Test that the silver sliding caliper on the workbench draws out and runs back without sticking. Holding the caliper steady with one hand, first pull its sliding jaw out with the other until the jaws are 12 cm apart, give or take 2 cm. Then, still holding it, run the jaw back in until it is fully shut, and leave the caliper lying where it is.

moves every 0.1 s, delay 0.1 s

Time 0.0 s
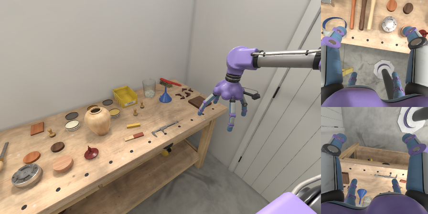C535 R574611391500600500400500503195t500390679i609500679m500609679r391500679 L356598285474593526505474596196t500610679i610500679m500390679r390500679

hold
Rt500509504i495500502m500495502r505500502
Rt500544512i477502509m500477509r523501509
Rt500583508i450504512m499450512r550502512
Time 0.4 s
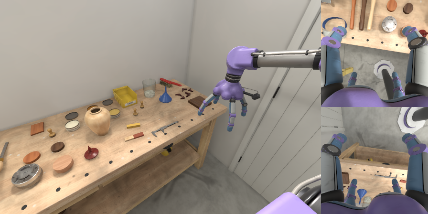C535 R574611391500600500400500503195t500392680i609500679m500609679r391500679 L356598285474593526505474596196t500610679i610500679m500390679r390500679

Rt500610488i439505510m499439510r561503510
Rt500594472i443504503m499444503r556503503
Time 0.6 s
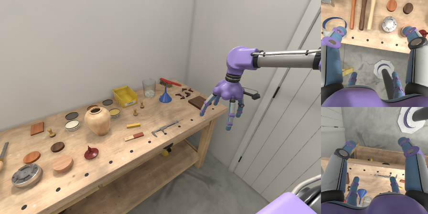C535 R574611391500600500400500503139t500431691i590502687m500590687r410501687 L356598285474593526505474596196t500610679i610500679m500390679r390500679

Rt500556474i465502499
Rt500521486m500483498r517501498
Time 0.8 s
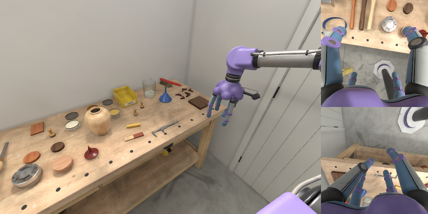C535 R574611391500600500400500503030t500503678i552505692m499552692r448503692 L356598285474593526505474596196t500610679i610500679m500390679r390500679

Rt500511491i492500499m500491499r509500499
hold
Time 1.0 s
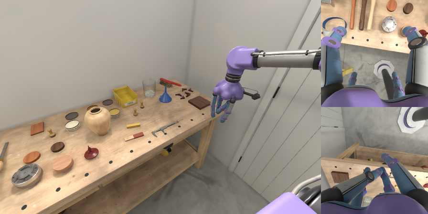C535 R574611391500600500400500503000t500523664i536505690m499537690r463504690 L356598285474593526505474596196t500610679i610500679m500390679r390500679

Rt500504497m500498500 Lt500491504i495500502m500505502r505500502
Rm500496499 Lt500455512i483498507m500517507r517499507
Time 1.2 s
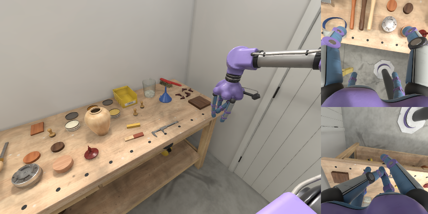C535 R574611391500600500400500503000t500527662i534505690m499536690r466504690 L356598285474593526505474596196t500610679i610500679m500390679r390500679

Rt500503497m500496499 Lt500417508i445496512m499555512r555498512
Lt500390488i433495509m499567510r567497510
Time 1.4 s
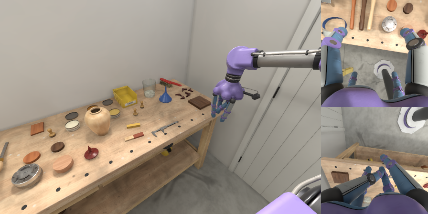C535 R574611391500600500400500503000t500527662i533505690m499536691r468504690 L356598285474593526505474596183t500597684i605500681m500395681r395500681

Rt500502498 Lt500406472i435497503m499565503r565497503
Rt500503497 Lt500444474i462498498m500537499r537498499
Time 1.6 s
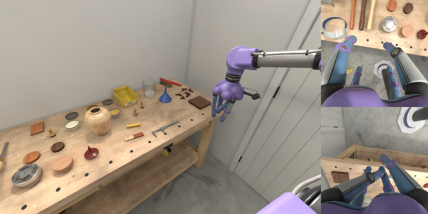C535 R574611391500600500400500503000t500527661i532505690m499535690r468504690 L356598285474593526505474596080t500531689i568496691m499432691r432498691

Lt500479486i484499499m500516498r516499498
Rt500502498m500497499 Lt500489491
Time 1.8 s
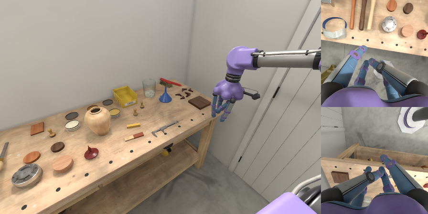C535 R574611391500600500400500503000t500527662i532505690m499535690r468504690 L356598285474593526505474596000t500480667i536495690m499464690r464497690

Lt500494495
R499501500500500501500t500501499 L500501500500499499500t500495496
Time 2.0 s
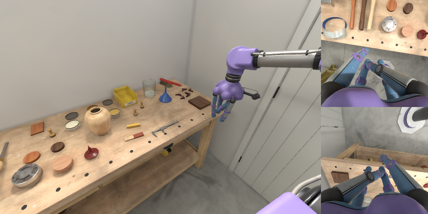C535 R574611391500600500400500503000t500527661i532505690m499535690r468504690 L356598285474593526505474596000t500476664i533495690m499467690r468496690

R498502499500500502500m500498500 L501502499500498498500i501500500
R496504498500501504500t500501499 L503504499500495496500
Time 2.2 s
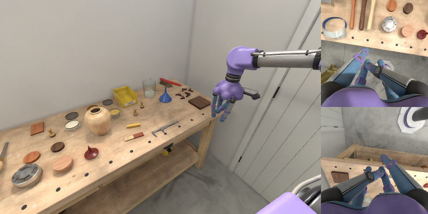C535 R573611391499600500400499503000t500526662i532505690m499534690r468504690 L356598285474593526505474596000t500474663i532494690m499465690r468496690

R493507497501501506500t500501499 L504506498500492493500i501500500
R491510497501501508500t500501499m500497499 L505508498500490490500i500500499
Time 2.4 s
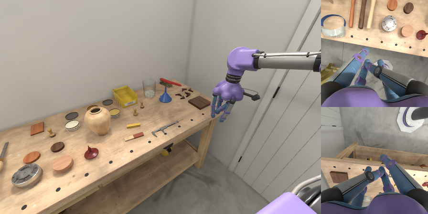C535 R573612390497600500400497503000t500526662i532505690m499535690r468504690 L357599285476594526501474596000t500474663i532494690m499465690r468496690

R488512497500501510500t500501499 L507510499500488488500
R486513498500501511500 L508510499500487488500
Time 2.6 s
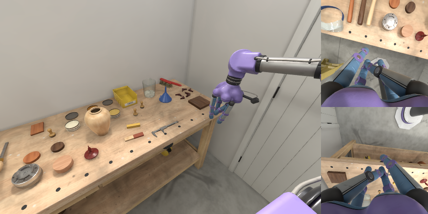C535 R570614390491600501400491504000t500526662i532505690m499535690r468504690 L358600285481595524492474596000t500474663i532494690m499465690r468496690

R485514499500501511500 L509510499500487488500
R483515500500501510500m500498500 L509509500500486488500
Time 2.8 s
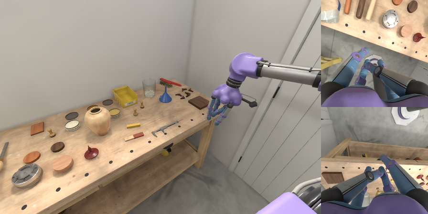C535 R567616389483599501402483505000t500526662i532505690m499534690r468504690 L360603285488597523480475595000t500474663i532495689m499465690r468496690

R481515501500501510500 L509510501499486488500
R480514502500501510500 L510509501499488488500
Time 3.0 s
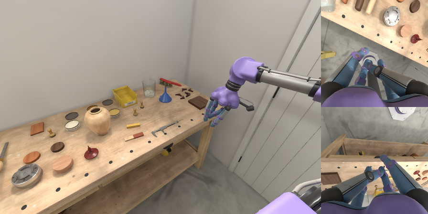C535 R563620389475597501403475506000t500526662i532505690m499534690r468504690 L362605285494597522469477592000t500474663i532495689m499465690r468496690

R480513503500501510500t500502499 L510508502499489489500
R478513504499501509500 L509508503498489490500
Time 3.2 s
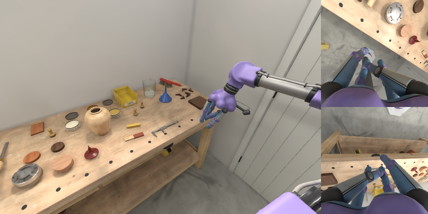C535 R559623389468595501405468506000t500526662i532505690m499535690r468504690 L365607285501598521458481589000t500474663i532495689m499465690r468496690

R475513506498501510500 L510508504498488489500
R473514508498500509500t500504496 L510508506497487488500
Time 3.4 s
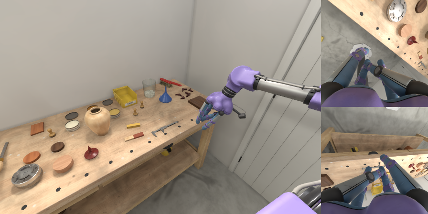C535 R554625390461592501408461507000t500526662i532505690m499535690r468504690 L367608285507598521449485585000t500474663i532495689m499465690r468496690

R471514510499501510500t500504497 L510509507497487488500
R472514509499501510500 L512509508497486488500
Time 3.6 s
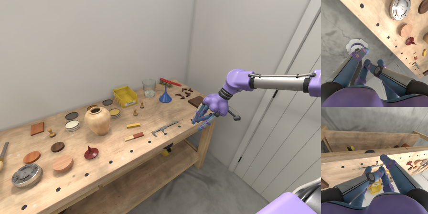C535 R548628391456590500411456508000t500526662i532505690m499535690r468503690 L369610287513597521441491580000t500474663i532495689m499465690r468496690

R473512508498501509500 L512508507496486488500
R472512509498501508500m500497499 L511508508496487488500
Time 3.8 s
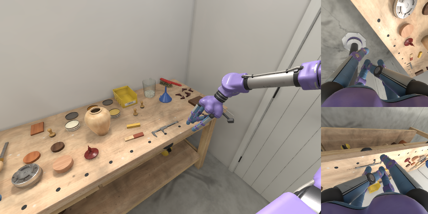C535 R542631393450586499414450509000t500527662i532505690m499536690r468503690 L372612288520596520432499573000t500474663i532495689m499465690r468496690

R472512510497500509500t500502498 L511508509496488488500
R468514512494498510500t500502497 L511507509496488488500
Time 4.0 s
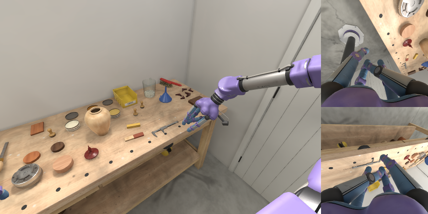C535 R538633394446584501416447510000t500527661i532505690m499536690r468503690 L375614290527594520425507566000t500474663i532495689m499465690r468496690

R457518517493498512500 L510507511496487488500
R445524520491497514500t500501498m500498500 L511507512496487489500
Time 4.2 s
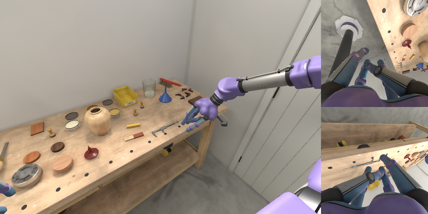C535 R537633394446584502417446511000t500527661i532505690m499535690r468503690 L377615292534592520421516559000t500474663i532495689m499465690r468496690

R433529523490497517500t500503498 L512506512495488489500
R421535527488497519500t500503497 L512507514495488488500
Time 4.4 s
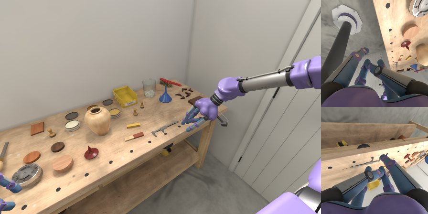C535 R537633394446584502417446510000t500526661i532505690m499535690r468503690 L380616295539590521417525550000t500474663i532495689m499465690r468496690

R409540531487497521500m500497499 L512507515494488488500
R398546534485497523500t500501499 L512507515494488488500t500498498
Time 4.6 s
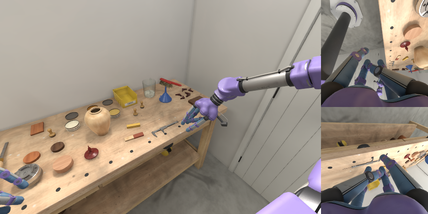C535 R537633394446584502417446511000t500527661i532505690m499536691r468503690 L382618298545587521416534541000t500474663i532495689m499465690r468496690

R386552538484497525500t500503498 L512506517494488488500
R374558540482497527500 L512506517494488488500t500497497
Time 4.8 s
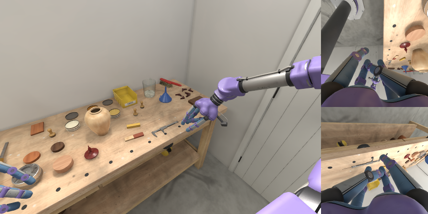C535 R537633394446584502417446510000t500527661i532505690m499535690r468503690 L385619301551583522416544532000t500475663i532495689m499465690r468496690

R363566543480497528500t500503497m500499500 L512506518493488489500t500496496
R353572546479497530500t500502498 L511506518493489489500t500497497
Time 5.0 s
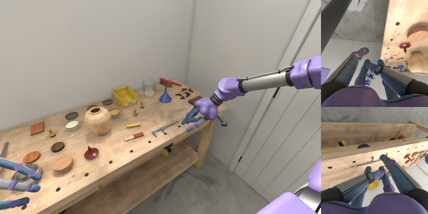C535 R537633394446584502417446510000t500527661i532505690m499535690r468503690 L388620305557579523418553522000t500475663i532495689m499466690r468496690

R346577548478497531500 L510505516494491491500t500498498
R341581549477497531500t500501499 L508504513495493493500t500499499
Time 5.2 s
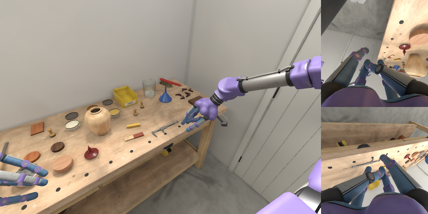C535 R537633394446584502417446510000t500528661i532505690m499536690r468503690 L391621309561575523421560512000t500474662i532495689m499466690r468496690

R338583549t500501499 L506503509497496496500t500498499
R337585550476497532500 L503502505499497497500
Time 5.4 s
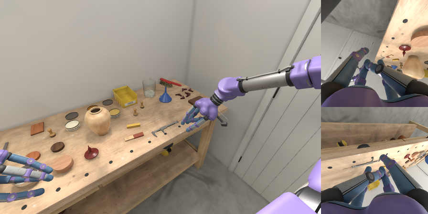C535 R537633394446584502417446510000t500527661i532505690m499536690r468503690 L393622312564573524424565506000t500475663i532495689m499466690r468496690

Rt500501499m500497499
Lt500495496
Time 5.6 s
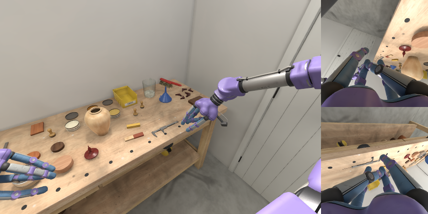C535 R537633394446584502417446510000t500527661i532505690m499536690r468503690 L393623313565572524426567503000t500475663i532495689m499466690r468496690

R336585550
Rt500501499 Lt500497497
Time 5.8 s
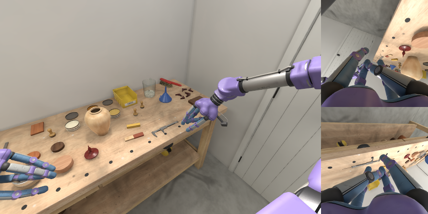C535 R537633394446584502417446510000t500527661i532505690m499535690r468503690 L393623313565571525426567503000t500474663i532495689m499465690r468496690

R500500500500500500500m500498500 Lt500496497
Lt500497498
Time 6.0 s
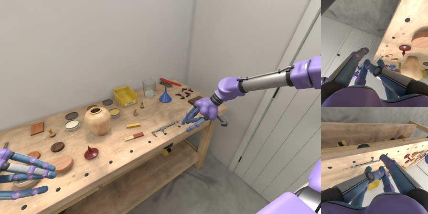C535 R537633394446584502417446510000t500527661i532505690m499535690r468503690 L393623313565571525426567503000t500474662i532495689m499465690r468496690

Lt500497497
Lt500500499
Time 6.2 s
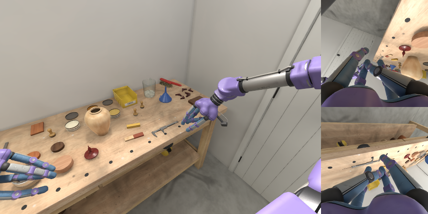C535 R537633394446584502417446510000t500527661i532505690m499536690r468503690 L393623313565571525426567503000t500473661i532495689m499465690r468496690

Rm500496499 Lt500498498
Lt500498498
